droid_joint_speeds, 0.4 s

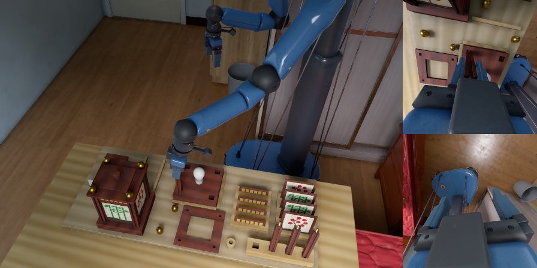R joints 2 -19 128 0 -109 -3, 310 -226 983, 1 0 -100, 0 -100 0, 94. L joints 13 36 47 7 -77 -46, 654 323 930, 15 -9 -99, -52 -85 0, 23. Torso joints 827. Base. Camera 829 1082 1940, -23 -65 -72, -94 33 0

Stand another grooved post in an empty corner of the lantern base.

[0.01, -0.01, 0.01, 0.00, 0.01, -0.01, 0.00, 0.00, -0.03, 0.07, 0.00, -0.04, 0.00, 0.64, 0.000, 0.000, 0.000, 0.000]
